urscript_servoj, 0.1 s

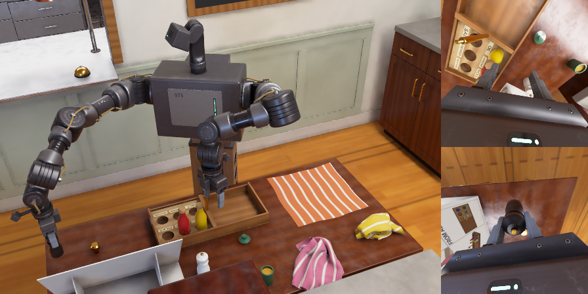R joints 100 22 -128 41 -74 32 -19, 674 -393 145, 0 0 -100, -77 -63 0, 39. L joints 115 18 -111 117 -67 16 -32, 452 127 196, -1 0 -100, 64 77 0, 66. Torso joints 764. Base. Camera 1634 423 1272, -80 -18 -57, -19 98 -4
servoj([1.7512, 0.3766, -2.2254, 0.7076, -1.2973, 0.5515, -0.3338]) # right
rq_move(164) # right
servoj([2.0116, 0.3133, -1.9448, 2.0460, -1.1750, 0.2743, -0.5535]) # left
rq_move(102) # left
set_torso([0.764])
set_base([0.000, 0.000, 0.0000])

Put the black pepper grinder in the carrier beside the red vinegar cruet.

servoj([1.7941, 0.4499, -2.1268, 0.9108, -1.3245, 0.4373, -0.2203]) # right
rq_move(173) # right
servoj([2.0088, 0.3424, -1.9414, 2.0466, -1.1953, 0.2725, -0.3981]) # left
set_base([0.000, 0.000, -0.0004])
